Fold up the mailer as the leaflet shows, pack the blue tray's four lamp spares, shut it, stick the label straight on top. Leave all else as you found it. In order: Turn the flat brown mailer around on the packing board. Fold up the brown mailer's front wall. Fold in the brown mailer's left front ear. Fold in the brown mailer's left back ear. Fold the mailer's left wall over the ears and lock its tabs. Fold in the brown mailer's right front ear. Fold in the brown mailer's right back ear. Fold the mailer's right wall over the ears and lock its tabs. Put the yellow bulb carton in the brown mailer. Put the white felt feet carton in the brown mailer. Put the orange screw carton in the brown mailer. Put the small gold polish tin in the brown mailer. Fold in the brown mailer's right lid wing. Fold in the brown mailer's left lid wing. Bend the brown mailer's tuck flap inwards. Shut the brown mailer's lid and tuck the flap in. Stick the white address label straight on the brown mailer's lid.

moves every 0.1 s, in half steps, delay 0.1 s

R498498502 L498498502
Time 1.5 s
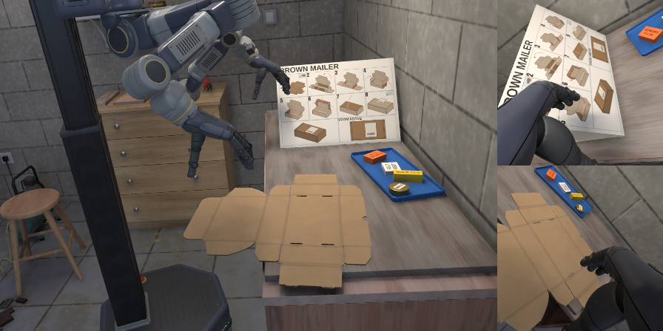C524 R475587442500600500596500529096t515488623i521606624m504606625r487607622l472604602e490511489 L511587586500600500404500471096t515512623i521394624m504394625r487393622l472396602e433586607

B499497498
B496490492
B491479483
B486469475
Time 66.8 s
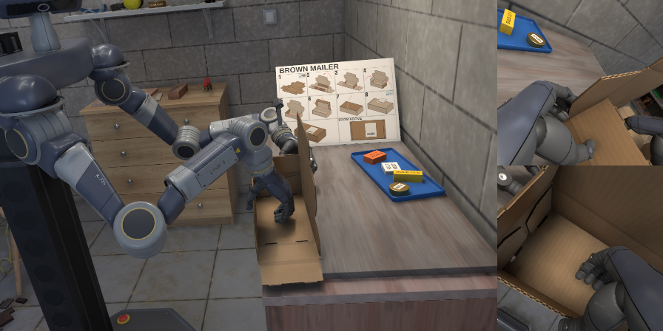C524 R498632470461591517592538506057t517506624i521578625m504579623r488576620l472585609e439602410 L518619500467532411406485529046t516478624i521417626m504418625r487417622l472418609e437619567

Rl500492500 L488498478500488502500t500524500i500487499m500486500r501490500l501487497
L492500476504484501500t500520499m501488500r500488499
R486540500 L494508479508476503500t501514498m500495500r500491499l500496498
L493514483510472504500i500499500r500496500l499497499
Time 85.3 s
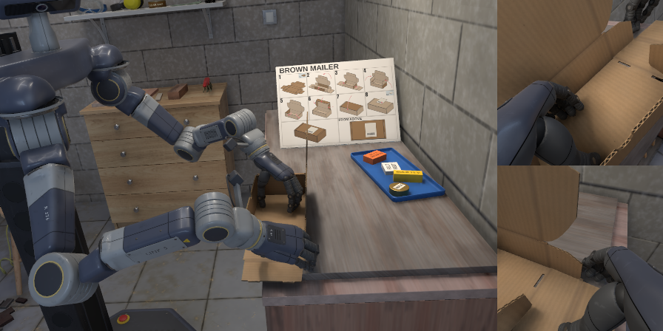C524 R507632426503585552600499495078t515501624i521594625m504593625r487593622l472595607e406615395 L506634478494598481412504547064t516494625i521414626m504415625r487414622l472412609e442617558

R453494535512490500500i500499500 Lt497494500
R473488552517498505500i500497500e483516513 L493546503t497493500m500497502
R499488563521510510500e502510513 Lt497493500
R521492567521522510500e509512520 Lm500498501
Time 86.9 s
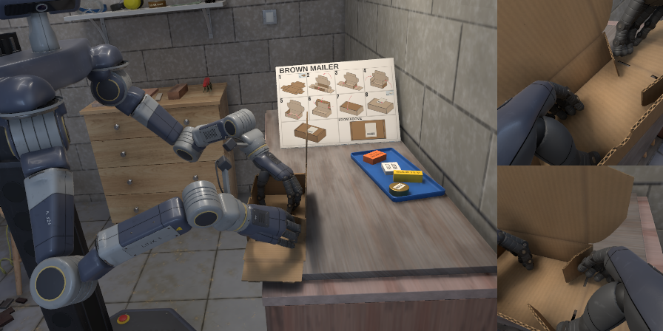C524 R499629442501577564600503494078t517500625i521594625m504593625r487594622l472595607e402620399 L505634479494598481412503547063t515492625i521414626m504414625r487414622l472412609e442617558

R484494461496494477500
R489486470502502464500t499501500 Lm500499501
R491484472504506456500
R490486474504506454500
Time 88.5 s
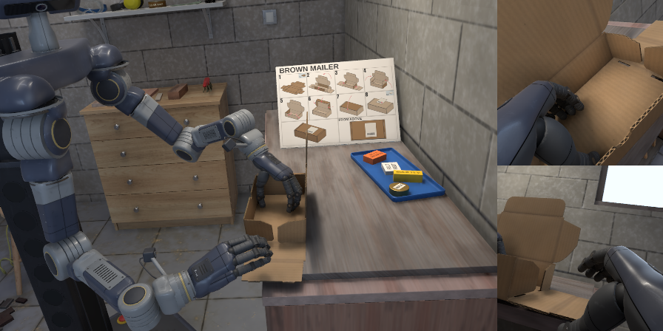C524 R489631421571544554557419491078t515500625i521593625m504593625r487594622l472595607e382637442 L505634479494598480412504547063t515492624i521414626m504413625r487414622l472412609e441617558

hold
Lm500503501
hold
hold
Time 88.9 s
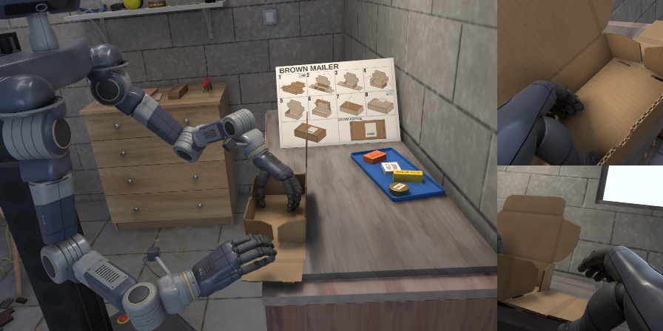C524 R490631421571544555558419491078t515500625i521593625m504593625r487594622l472595607e381636441 L505634479494598480412504547063t515492625i521414626m504414625r487414622l472412609e442617558

R504504501 Lt494490500
R508504499e504500499
hold
R506504499 Lt494490499
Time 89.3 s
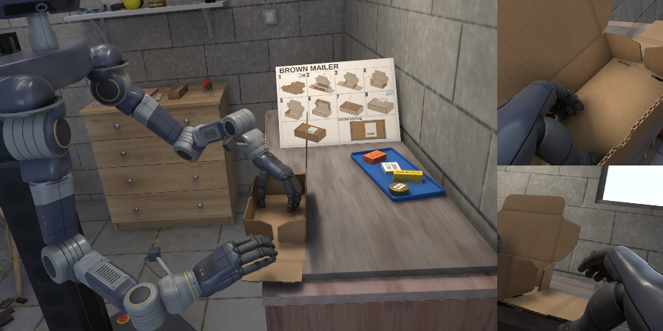C524 R491632421571544555558419491078t515500625i521593625m504593625r487594622l472595607e382636441 L505634479494598480412504547063t515492625i521414626m504414625r487414622l472412609e442617558

hold
hold
R507494495517508505500t500496500i500504500m500504500r500504500l500503499 Lm500503500
R510486490537516510500t500495500i500505500m500505500r500505500l500504498
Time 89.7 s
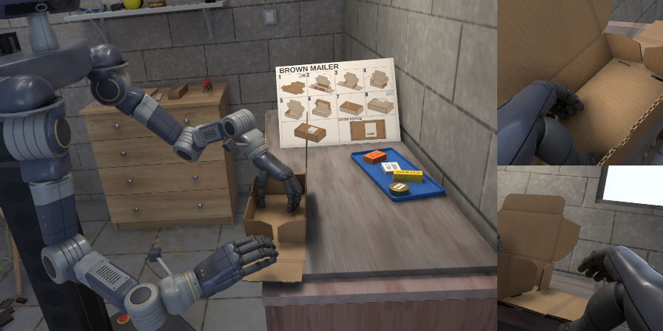C524 R491632421571544555558419489078t515500625i521593625m504593625r487594622l472595607e382636441 L505634479494598480412504547063t515492624i521414626m504414625r487414622l472412609e442617558

R508486487545516512500
R508490487547514512500 Lm500504501
R508500487548512516500t501500500
R510506488548508518500
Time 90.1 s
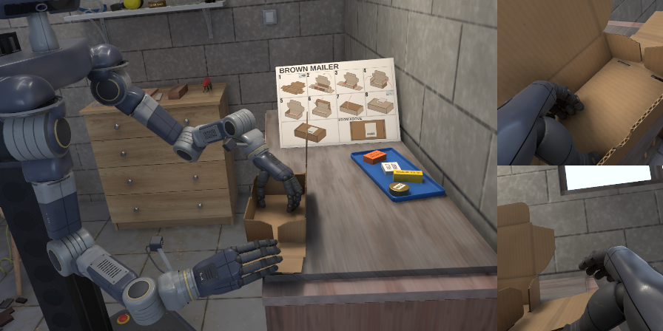C524 R492628418574531559562434457089t514494624i521598625m504598625r487598622l473596606e382636447 L505634479494598480412504547063t515492624i521414626m504413625r487414622l472412609e442617558

R510508490548506518500t502502500 Lt493489500
R511508494548506518500 Lm500505501
R519502497547504522500t502503501
R530496501542496526500t502503501
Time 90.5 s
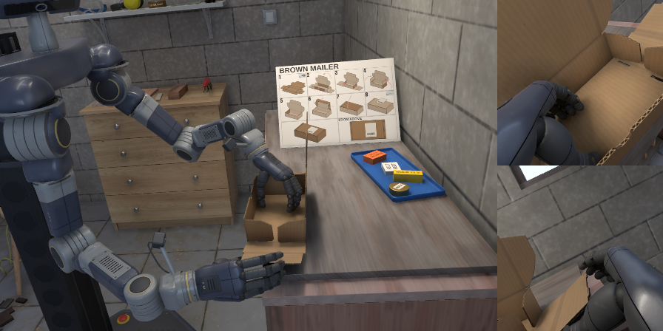C524 R494629416573519565567463435089t514494624i521598625m504598625r487598622l473596606e382636450 L505634479494598480412504547063t515492624i521414626m504414625r487414622l472412609e442617558

R543492511526480525500t502503501
R551492521508464524500t503504501
R554492526498454522500e529472343
R552492529498452522500e548456350
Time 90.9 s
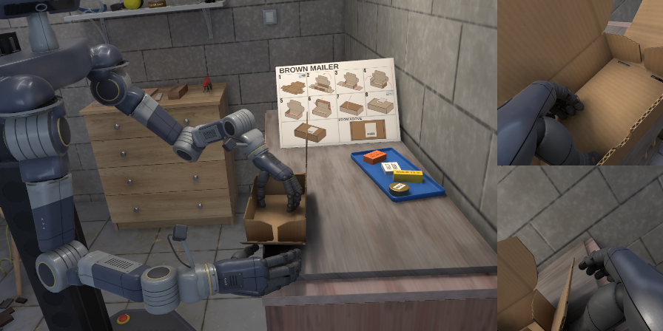C524 R502627420556521580583486446087t514495624i521598625m504598625r487598622l473597606e384636432 L505634479494598480412504546063t515492625i521414626m504414625r487414622l472412609e442617558

R549492533501454520500 Lm501505500
R546490540503454519500t503502500 Lt494488499
R541490544503454519500t504502500
R537488545503454519500
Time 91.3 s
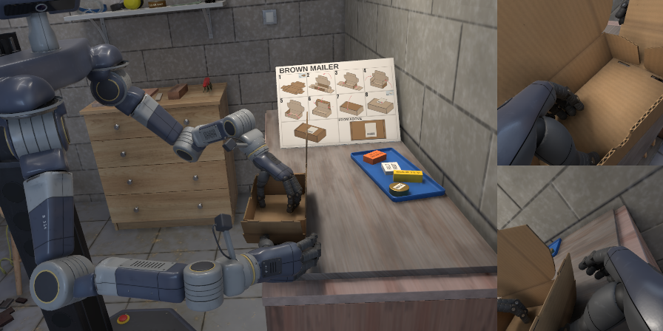C524 R510625428519526595598500480087t514496624i521598625m504598625r487598622l473597606e398625405 L505634479494598481412503546063t515493624i521414626m504415625r487414622l472412609e442617558

R529484546499456518500
R518482546495460517500
R509490530496476511500 Lt494487500m500504501
R504498511 Lr501500500
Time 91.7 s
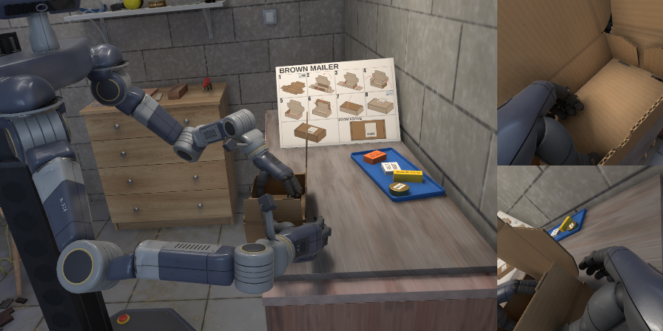C524 R514621438485528595599512512086t516497624i521598625m504598625r487598622l473597606e418611398 L505634479494598481411504546063t515493624i521414626m504415625r487414622l472412609e442617558

R502502502
Rt502500501 Lm500503501
hold
Lt495486500
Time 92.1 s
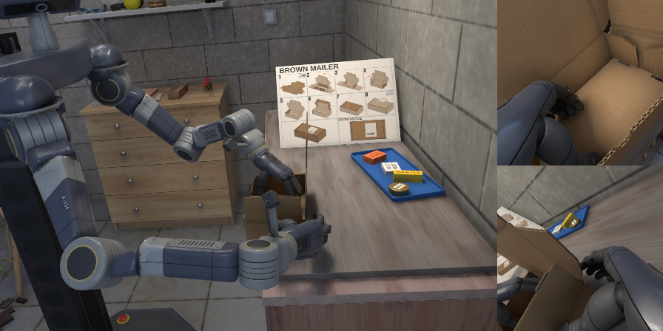C524 R513621438484528595598513513086t516497625i521598625m504598625r487598622l473597606e420610398 L505634479494598480412504546063t515493624i521414626m504415625r488414622l472412609e442617558

Rt501499500 Lr499500500
R501502504 Lt495486499
Rt500498499
hold
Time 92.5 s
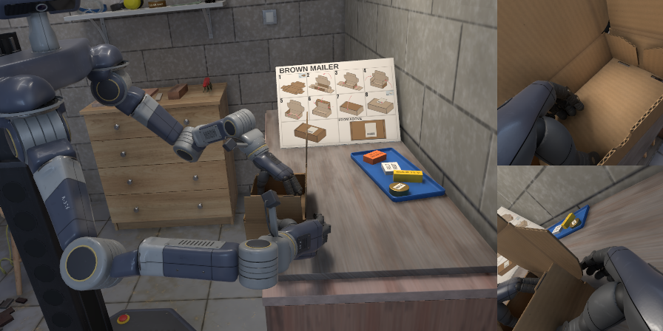C524 R513621438484528595598513512086t516497625i521598625m504598625r487598622l473597606e420610398 L505634479494598481412503547063t515492624i521414626m504415625r487414622l472412609e442617558

Lm499503501
Rt500499500
R502502502500500502500
R487492514497496504500t499499500
R474484524493494505500e480500486
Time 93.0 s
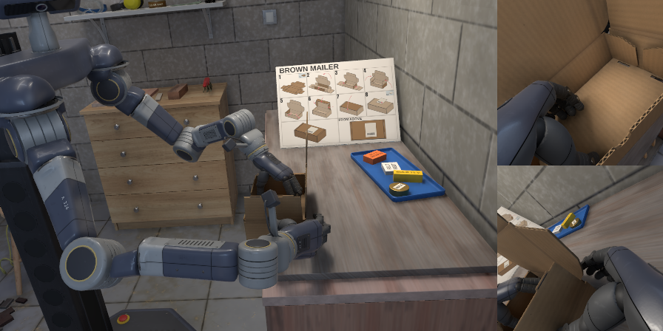C524 R513621438484528595598513512087t516495624i521598625m504598625r487598622l473597606e419610398 L505634478494598480412504547063t515492624i521414626m504415625r487414622l472412609e442617558

R481484529495504503500e471508489 Lt495485500m500502501
R495490528498514502500
R500500526495522503500t501500500
R498508524491528507500t503500500m500498500
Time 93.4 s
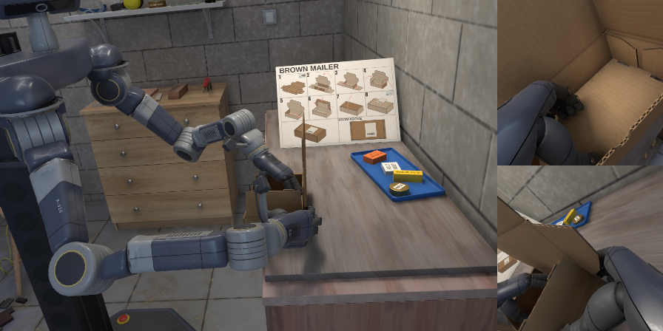C524 R509618443486531594598516509089t513495624i521599625m504599625r487599622l473597606e414612396 L505634478494598481412504547063t515492624i521414626m504415625r487414622l472412609e442617558

R499516520491528507500r501499500 Lt496485499
R501520516491524505500t504502500
R502518513495516503500t503504501r500498500 Lt496485499
Rt501506501 Lm500502501
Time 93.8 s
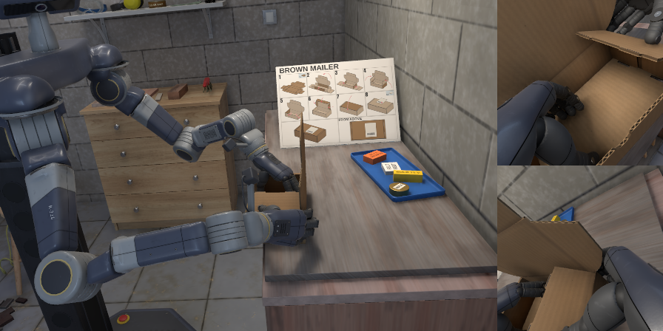C524 R509620445503536593598519490092t516491623i521598625m504598625r488600622l473597606e407616396 L505634479494598481412504547063t514492624i521414626m504414625r487414622l472412609e442617558

Rt499506502m500499501r499497500
Rt498507502
R501510504498502502500t497507502
R500516502494514501500t497508501i499499500r499496500
